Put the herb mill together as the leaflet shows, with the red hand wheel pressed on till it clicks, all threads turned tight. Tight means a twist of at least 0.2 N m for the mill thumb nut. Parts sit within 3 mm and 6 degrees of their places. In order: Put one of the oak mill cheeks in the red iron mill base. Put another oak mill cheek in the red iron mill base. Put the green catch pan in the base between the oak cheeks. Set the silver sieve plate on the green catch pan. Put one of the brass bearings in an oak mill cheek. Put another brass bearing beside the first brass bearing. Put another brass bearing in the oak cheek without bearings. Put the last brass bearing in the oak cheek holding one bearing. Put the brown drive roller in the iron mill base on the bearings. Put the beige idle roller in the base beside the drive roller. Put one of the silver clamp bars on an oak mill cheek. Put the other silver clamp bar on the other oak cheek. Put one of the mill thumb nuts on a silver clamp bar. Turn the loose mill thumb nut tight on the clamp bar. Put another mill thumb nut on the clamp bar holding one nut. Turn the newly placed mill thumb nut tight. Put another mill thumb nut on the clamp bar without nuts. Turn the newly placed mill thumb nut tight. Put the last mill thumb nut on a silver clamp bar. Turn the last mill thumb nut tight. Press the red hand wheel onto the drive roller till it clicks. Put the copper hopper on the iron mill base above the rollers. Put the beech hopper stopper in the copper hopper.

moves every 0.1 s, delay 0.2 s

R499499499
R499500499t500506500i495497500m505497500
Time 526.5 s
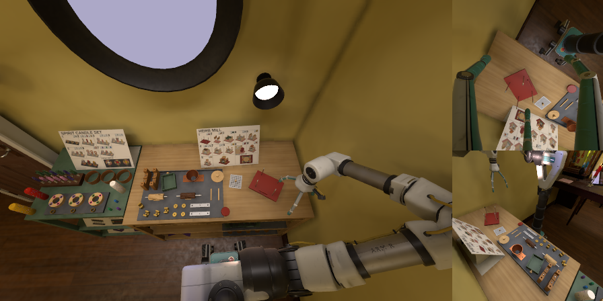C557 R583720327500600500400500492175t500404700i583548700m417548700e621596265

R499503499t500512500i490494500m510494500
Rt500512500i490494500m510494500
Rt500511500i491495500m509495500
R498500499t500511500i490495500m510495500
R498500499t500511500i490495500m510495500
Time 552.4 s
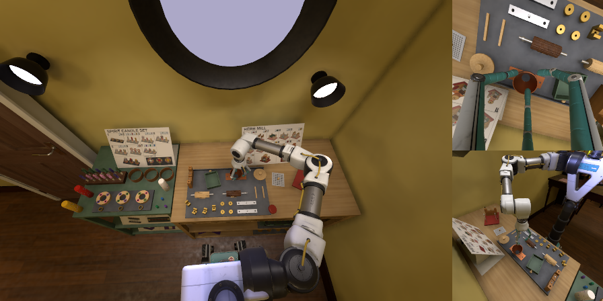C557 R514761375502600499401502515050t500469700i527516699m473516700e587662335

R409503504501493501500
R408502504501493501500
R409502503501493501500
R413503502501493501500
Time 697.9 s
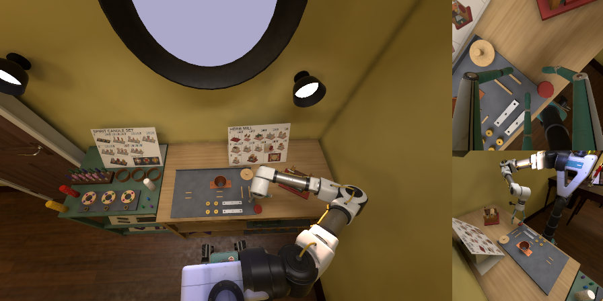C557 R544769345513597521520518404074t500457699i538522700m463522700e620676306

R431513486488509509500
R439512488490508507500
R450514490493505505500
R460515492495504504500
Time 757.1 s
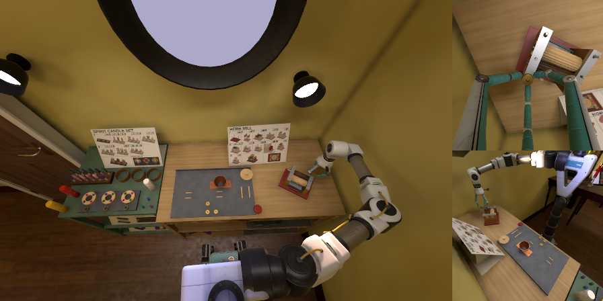C557 R637762376500600500416500555030t500479699i519511699m482511699e632665289

R499499499500418500500t500499501m499501501
R498499499500417500500
R498498499500417500500
R499498498500417499500
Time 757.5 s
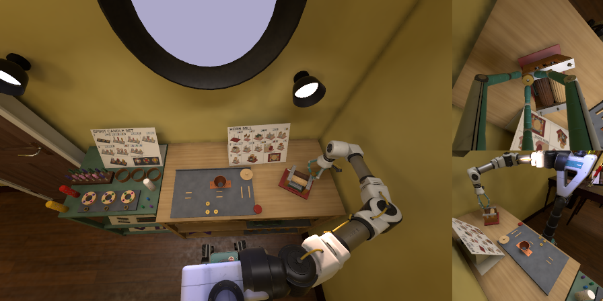C557 R637762376500600500404500471034t500477699i520512699m480512699e632665289

R499498498500418499500
R499498498501418500500e499500503
R499498498500418500500
R499498499500417500500
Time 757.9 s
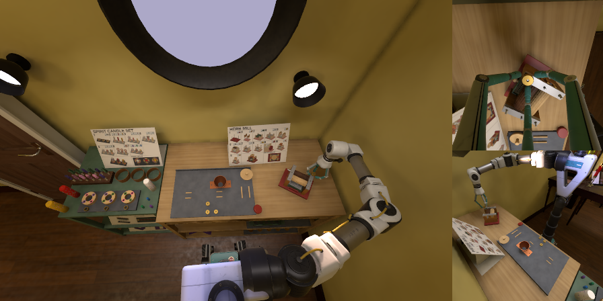C557 R637762376500600500461500408034t500477700i520512699m480512700e632665289

R499498499500417500500
R498498499500417500500
R498498499500418500500
R499498498501418500500
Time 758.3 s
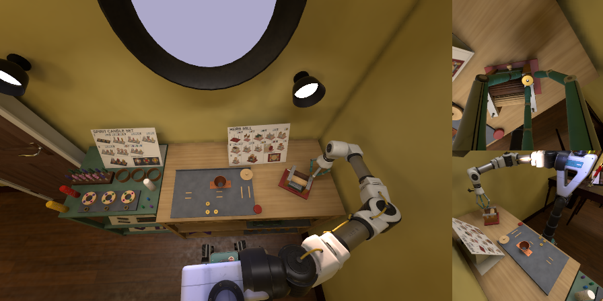C557 R637762376500600500545500411034t500477700i520512699m480512700e632665289

R499498498501418500500
R499499498500417500500
R499498499500417500500
R498498499500421500500e498501505
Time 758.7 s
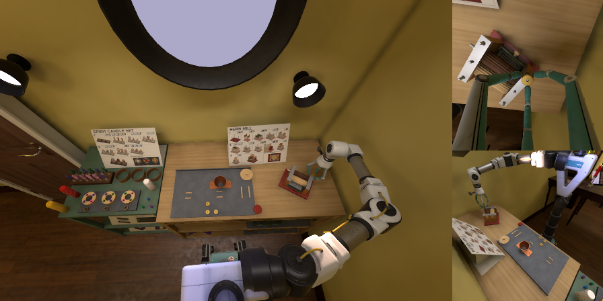C557 R637762376500600500597500477034t500477700i520512699m480512700e632665288

R498498499500442500500
R499498498500465500500
hold
hold
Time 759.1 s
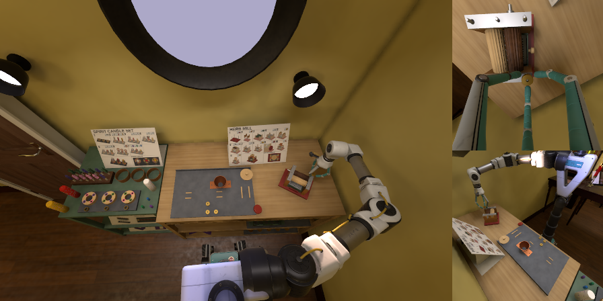C557 R637762376500600500586500551034t500477700i520512699m480512700e632665289

hold
hold
R498498499500502500500t500503500i498498500m503498500
R498498499500503500500t500506500i496497500m505497500
R498497499500508500500m505497500
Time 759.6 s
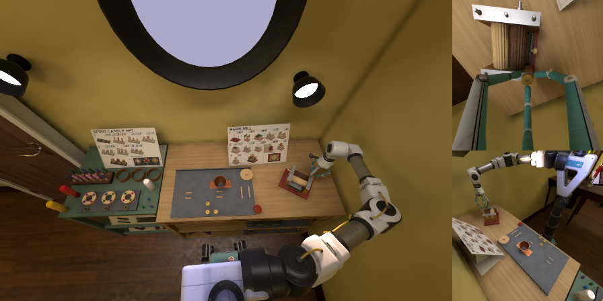C557 R637762376500600500581500558034t500477700i520512699m480512700e632665289

R498497499500515500500t500506500i496498500m505497500
R498497499501531500500t500501500i496498500m501499500
R498498499501546500500t500502499i499500500m502498499
R498498499500558500500t500514495i484491494m517489493
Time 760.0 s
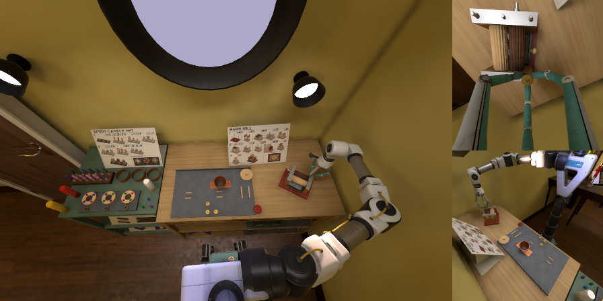C557 R637762376500600500585500552024t500482700i516509700m484510700e632665289

R498498499500564500500t500526489i471484486m531480484
R498498499500567500500t500531487i464480481m537477480
R499498499500568500500t500525490i469483485m532479484
R499497499500568500500t500520493i474486489m527481488e499499502
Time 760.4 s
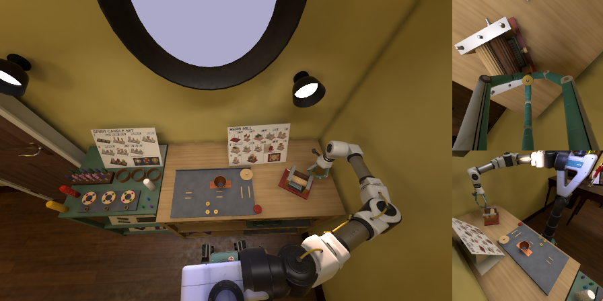C557 R637762376500600500600500502021t500484699i515508699m486510699e632665289

R499497499500568500500i473486488m527480487
R499497499500568500500t500521493
R499497498500568500500
R498498498500568500500
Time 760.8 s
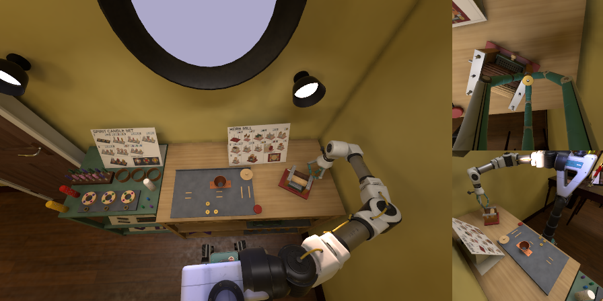C557 R637761376500600500577500436020t500485699i515508699m486510699e632665289

R498498498500566500500
R498498498500557500500
R498498499500546500500t500520493i473487489m526481488
R498498499500537500500
